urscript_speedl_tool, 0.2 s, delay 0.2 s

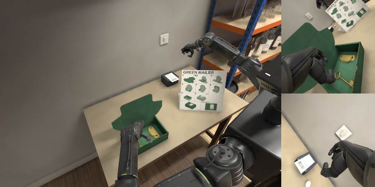R 296 580 1011, -14 98 14, -71 -20 68, 15, tips 14 20 90, 14 59 92, 5 37 62, -8 33 55, -18 32 50. L -51 732 472, 3 99 13, -20 13 -97, 15, tips 14 -20 90, 14 -59 92, 5 -36 62, -9 -34 55, -18 -33 50. Base. Camera 1672, -5 68 73, 100 8 0

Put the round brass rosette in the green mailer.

speedl(in_tool([-0.003, 0.000, 0.002, 0.00, 0.00, 0.00]), a=5) # right
rq_move(207) # right
set_thumb([0.000, 0.000, 0.000]) # right
set_index([0.000, 0.000, 0.000]) # right
set_middle([0.000, 0.000, 0.000]) # right
set_ring([0.000, 0.000, 0.000]) # right
set_little([0.000, 0.000, 0.000]) # right
speedl(in_tool([0.001, -0.003, 0.000, 0.00, 0.00, 0.00]), a=5) # left
rq_move(207) # left
set_thumb([0.000, 0.000, 0.000]) # left
set_index([0.000, 0.000, 0.000]) # left
set_middle([0.000, 0.000, 0.000]) # left
set_ring([0.000, 0.000, 0.000]) # left
set_little([0.000, 0.000, 0.000]) # left
set_base([-0.009, -0.268, 0.00])
